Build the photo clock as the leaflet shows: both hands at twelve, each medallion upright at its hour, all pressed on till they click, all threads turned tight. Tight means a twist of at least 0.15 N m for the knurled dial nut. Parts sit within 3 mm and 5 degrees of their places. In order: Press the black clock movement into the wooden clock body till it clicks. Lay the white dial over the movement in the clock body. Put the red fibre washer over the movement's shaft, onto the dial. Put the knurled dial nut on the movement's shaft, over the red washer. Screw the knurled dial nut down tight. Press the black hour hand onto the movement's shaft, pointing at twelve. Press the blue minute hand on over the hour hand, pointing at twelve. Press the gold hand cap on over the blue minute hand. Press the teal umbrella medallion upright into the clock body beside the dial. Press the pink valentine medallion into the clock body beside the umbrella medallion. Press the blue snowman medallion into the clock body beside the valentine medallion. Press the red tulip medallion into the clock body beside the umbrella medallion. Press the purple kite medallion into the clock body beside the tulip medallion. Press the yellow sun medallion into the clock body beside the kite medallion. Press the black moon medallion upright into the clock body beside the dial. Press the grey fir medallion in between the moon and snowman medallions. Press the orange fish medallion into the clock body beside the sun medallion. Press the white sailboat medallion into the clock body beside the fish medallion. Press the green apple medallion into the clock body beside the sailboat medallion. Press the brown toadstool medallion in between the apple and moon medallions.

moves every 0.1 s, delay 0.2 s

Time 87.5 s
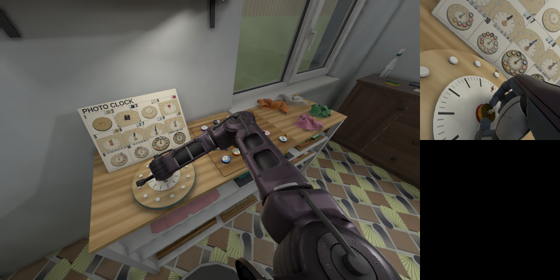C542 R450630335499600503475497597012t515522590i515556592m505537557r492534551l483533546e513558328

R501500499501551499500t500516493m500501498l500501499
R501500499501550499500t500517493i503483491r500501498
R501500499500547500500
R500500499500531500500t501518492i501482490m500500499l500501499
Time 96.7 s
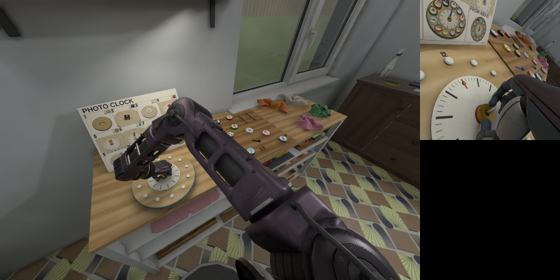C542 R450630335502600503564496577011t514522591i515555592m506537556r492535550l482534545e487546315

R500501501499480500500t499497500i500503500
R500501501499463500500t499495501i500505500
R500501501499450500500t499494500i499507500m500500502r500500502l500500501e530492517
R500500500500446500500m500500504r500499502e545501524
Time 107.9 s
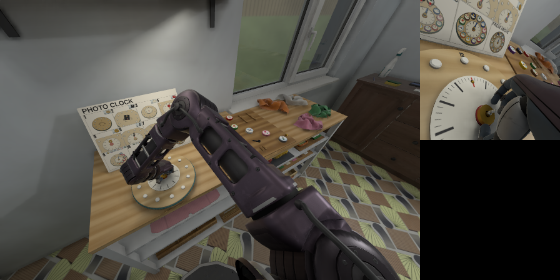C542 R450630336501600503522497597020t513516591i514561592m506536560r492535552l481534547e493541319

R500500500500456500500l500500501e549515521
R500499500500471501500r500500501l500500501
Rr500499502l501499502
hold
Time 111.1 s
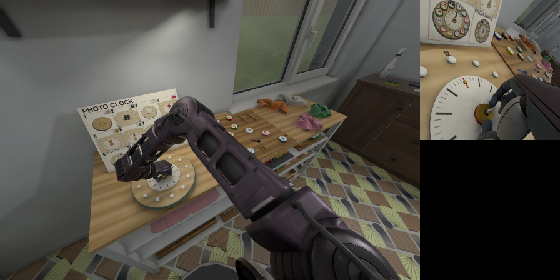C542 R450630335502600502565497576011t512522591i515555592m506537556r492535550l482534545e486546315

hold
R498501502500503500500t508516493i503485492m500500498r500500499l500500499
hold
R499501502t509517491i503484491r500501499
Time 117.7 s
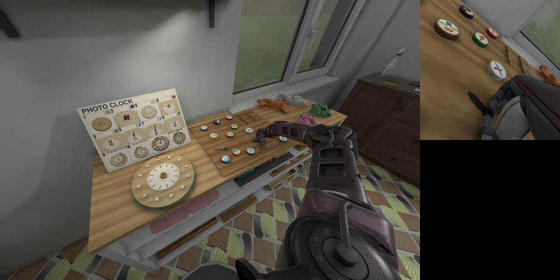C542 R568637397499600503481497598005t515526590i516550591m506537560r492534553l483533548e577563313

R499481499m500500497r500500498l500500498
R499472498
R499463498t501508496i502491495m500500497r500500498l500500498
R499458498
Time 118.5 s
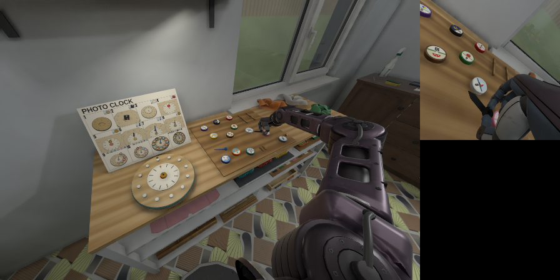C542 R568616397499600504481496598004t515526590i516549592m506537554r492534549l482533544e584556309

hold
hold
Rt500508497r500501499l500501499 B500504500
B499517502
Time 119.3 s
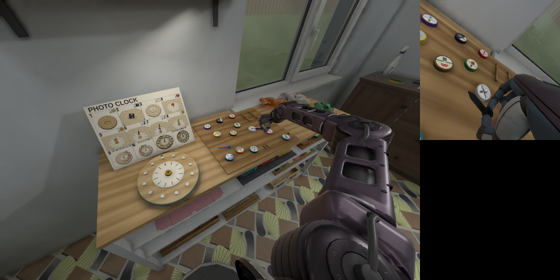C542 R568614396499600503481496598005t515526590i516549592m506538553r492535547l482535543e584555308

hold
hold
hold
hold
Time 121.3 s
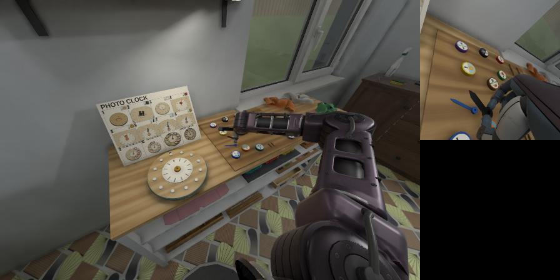C542 R523615374501600504525496597005t515526590i516549592m506538553r492535547l482535543e574553316

R434505467499518500500e419461528
R436504467500519500500e409458519
R436504467500519499500e404467508
R437504468500519500500e408480498
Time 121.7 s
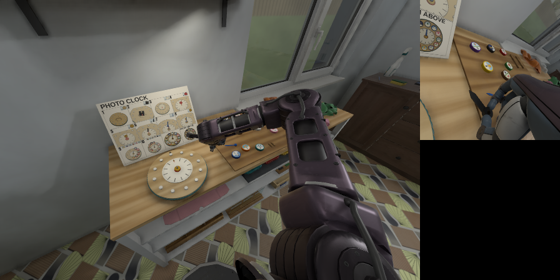C542 R498617361501600503547496588005t515526590i516549592m506538553r492535547l482535543e544541327

R436504467499518500500e411488489
R439503469499517500500e420493482
R445503471500515500500e431498478
R461506479500510500500e452504482
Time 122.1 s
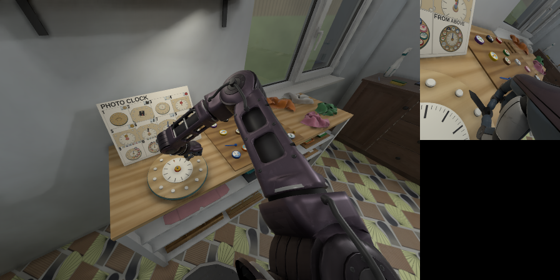C542 R474619349503600503568496574005t515526590i516549592m506538553r492535547l482535543e510535324

R478510487500506500500
R491508494
R498503498500500501500
hold
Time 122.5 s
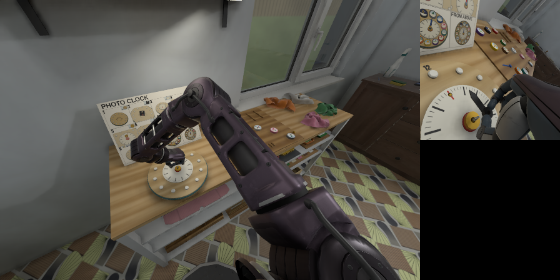C542 R463622343503600502575496566005t515526590i516549592m506538553r492535547l482535543e496537319

hold
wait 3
R501499499
hold
hold
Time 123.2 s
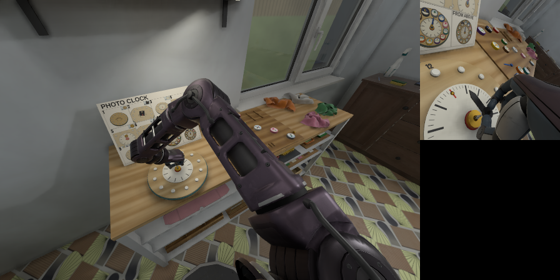C542 R463622343503600502575497566005t515526590i516549592m506538553r492535547l482535543e497537319

R500500499
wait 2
R499504499500498500500
R498508499500495500500
R498507499
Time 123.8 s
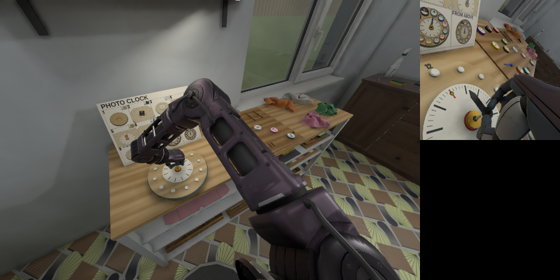C542 R463623343502600502574497567005t515526590i516549592m506538553r492535547l482535543e497538320

hold
R501501499
R502502499
R502502500
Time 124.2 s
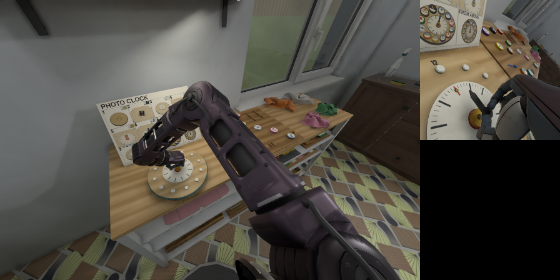C542 R463625344503600502572497570005t515526590i516549592m506538553r492535547l482535543e496539320

R500501499
R500501499
R499502498
hold
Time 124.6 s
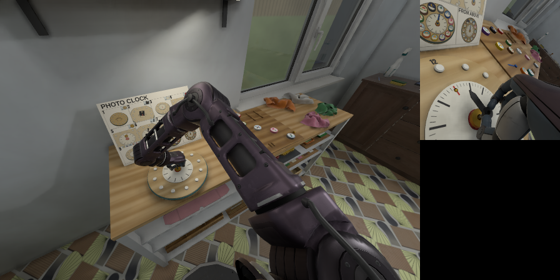C542 R463626344502600502572497570005t515526590i516549592m506538553r492535547l482535543e497539320

hold
R500500499
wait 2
R500504499
R500508499
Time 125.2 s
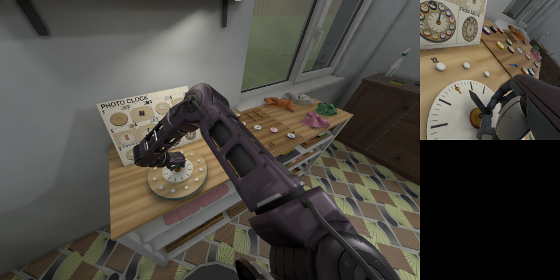C542 R463626344502600502572497570005t515526590i516549592m506538553r492535547l482535543e496540320

R500507499
hold
hold
hold
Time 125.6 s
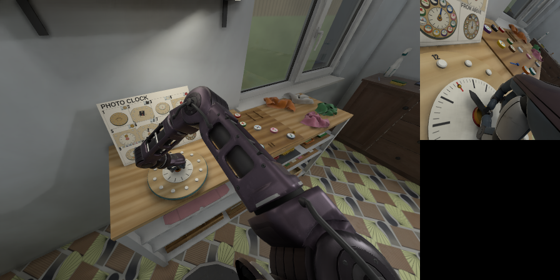C542 R464629344502600502572497570005t515526590i516549592m506538553r492535547l482535543e496542320

Rt501514494i503485490m500500501r499501501
Rt503523487i505478482l500500501
R500500499t503525484i506477479
Rt503527483i506476479l500501500
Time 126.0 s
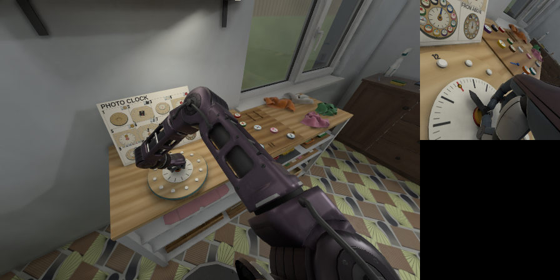C542 R463629344502600502572497570004t515526590i515549592m506538553r492536547l482535543e496542320

R500501499t503527482m500500499r500500499
R500502499
Ri507475478
R500502499
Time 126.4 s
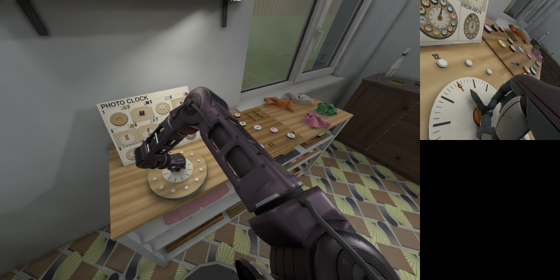C542 R463629344502600502572497570004t516527591i515549592m506538553r491536548l481536543e496542320

hold
hold
R500502499500494500500
R500502499500490500500
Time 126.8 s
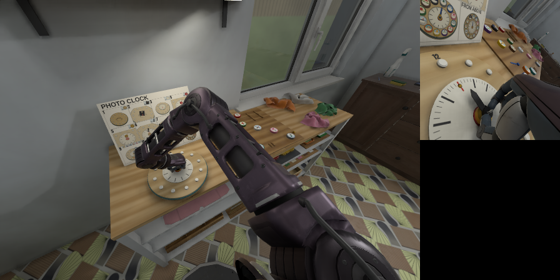C542 R463629344502600503572497570004t516527591i515549592m506538553r491536547l481536543e496542320

R500502499500491499500
hold
hold
R500505499
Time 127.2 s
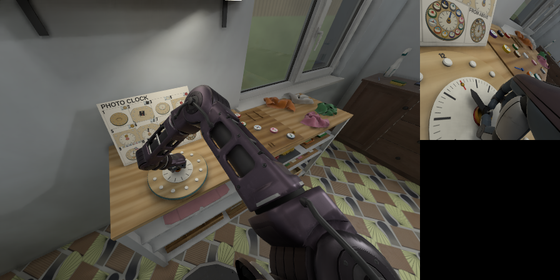C542 R463629344503600503564496576004t516527591i515549592m506538553r491536547l481536543e497541321

R500507499
R500509499
R500510499
hold
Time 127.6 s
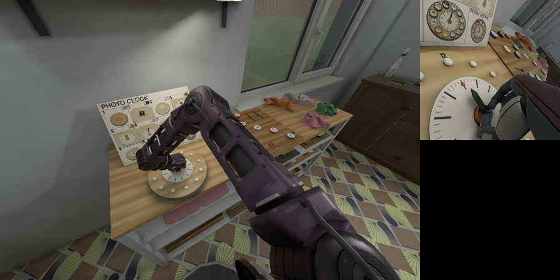C542 R463629344503600503564496576004t516527591i515550592m506538553r491536547l481536543e496542321

R500508500499500500500t503526482i506475480
R500505500
R500501500e499498499
R500500500e499497499
Re499498499
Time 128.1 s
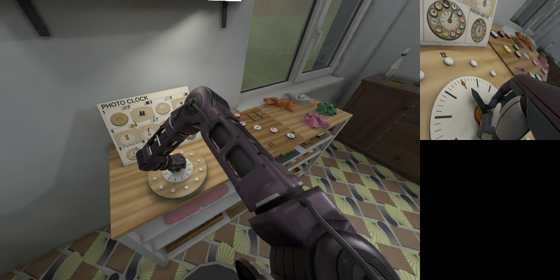C542 R463629344502600503564496576004t516527590i515550591m506538553r491536547l481536543e496541321

hold
hold
hold
Rt501515492i503485492
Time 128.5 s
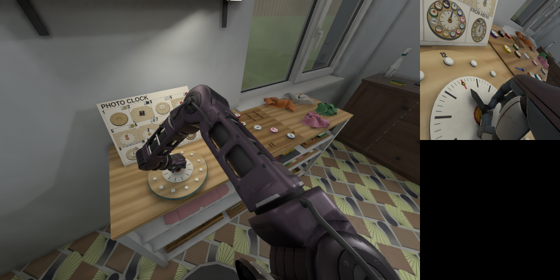C542 R463629344503600503564496576004t516527591i515550592m506538553r491536547l481536543e496541320

R500500500t500500499i500499500
Rt500498500i500502500
R500497499t500496500i500505500
R501485499500498500500t499492500i499509499m500499502r500500501l500500501
R502472500500496500500t498492500m500499506r500499504l501497503
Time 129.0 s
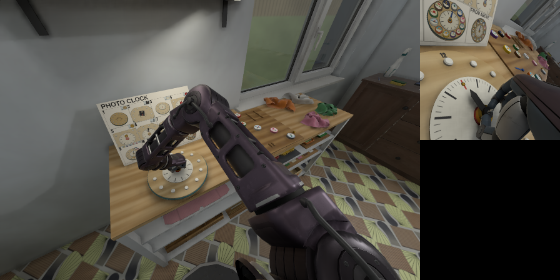C542 R463629344503600503564496576006t516525591i515551592m506538553r491536547l481536543e496541320

R510469505500493500500t499497500m500498506r500499503l500499503
R521476512500490500500m500499506r500499505l501498505
R539489524500484500500t500502500m500500504r500500503
R553499533500479500500m500501503e565494516
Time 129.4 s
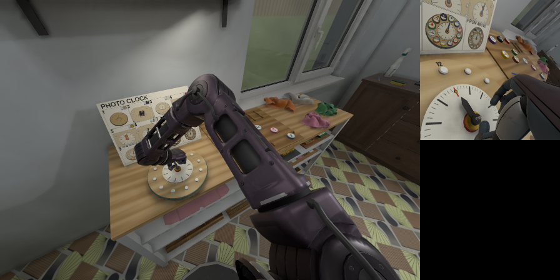C542 R466620345502600503559496581016t514518591i514559591m506536558r491535550l482534546e504532321

R563507537500474500500r500500502e587511518
R565510539500472500500l500500501e601526512
R566511539500470500500e607535500
R566511539500471500500e598538487
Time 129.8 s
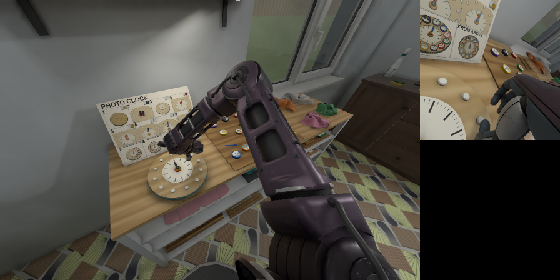C542 R486620358501600503533497594015t514520591i514559591m506537562r491535554l482533549e535535327

R566511539501470500500r500499501e588540477
R566513540501471500500e570536473
R564513539501471500500e551529475
R559513536500473500500e531520482
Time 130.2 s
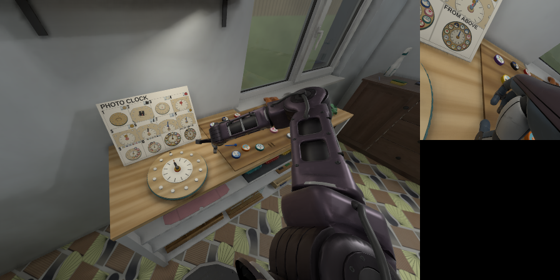C542 R511625373500600503494497600015t514520591i514559591m506537562r491534555l482533550e567549320

R547508529501479501500e516513490
R533503522502486501500e507509494
R517500512502492500500
R507500504
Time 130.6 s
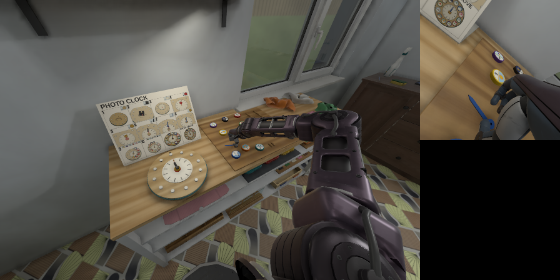C542 R532629386499600502462497593015t514520591i514559591m506537562r491534555l482533550e576555315

hold
R499499499500500500500
hold
hold
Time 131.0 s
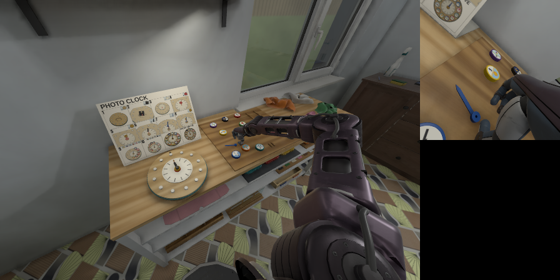C542 R535629389499600503458496591015t514520591i514559591m506537562r491534555l482533550e576555315

hold
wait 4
R496509499
R495518499e494511503
R495521499
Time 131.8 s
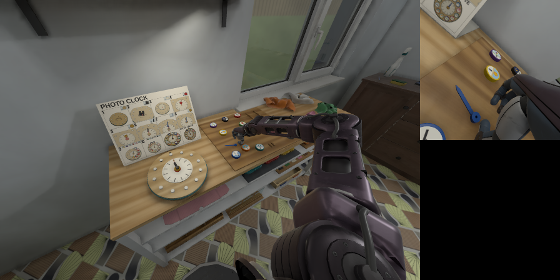C542 R535629389499600503458496591015t514520591i514559591m506537562r491534555l482533550e575556316

R498517499
R499509499
R500504498
hold
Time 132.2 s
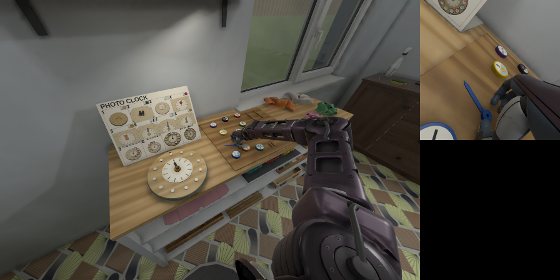C542 R533637389499600503458497590015t514520591i514559591m506537562r491534555l482533550e573559317

hold
Rt500504500i500495500
hold
hold
Ri500495500
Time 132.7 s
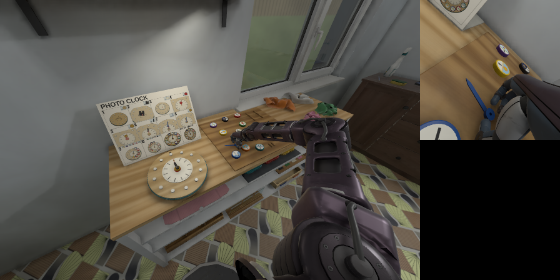C542 R533637389499600503458497591012t514522590i514557591m506537562r491534555l482533550e573559317

Rt500502501
Ri500496501
Rt500503500i500496500
Rt500503500i500495500
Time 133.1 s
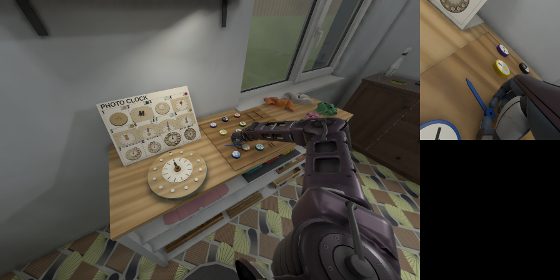C542 R533637389499600503458496591006t514525590i515551592m506537562r491534555l482533550e573559317

Rt500500499i500498499
Rt501503498i501496498m500500499r500500498l500500499
Rt501507497i501493496m500500497l501500498
Rt501508497r500500497
